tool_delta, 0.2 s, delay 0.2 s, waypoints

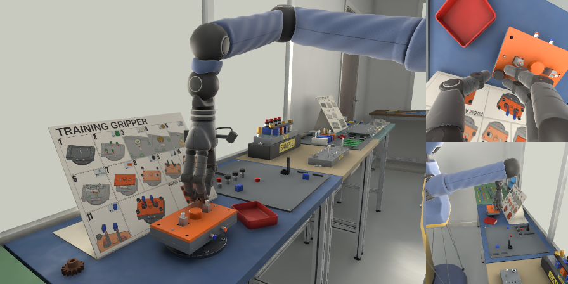R -28 258 698, -2 100 -3, -36 -4 -93, 25, tips 0 -24 177, 15 23 178, -15 23 178. Base. Camera 342, 0 19 98, 100 1 0

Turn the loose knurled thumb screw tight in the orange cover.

R499501500501501453501t500500500i500500500m500500500 B500500500
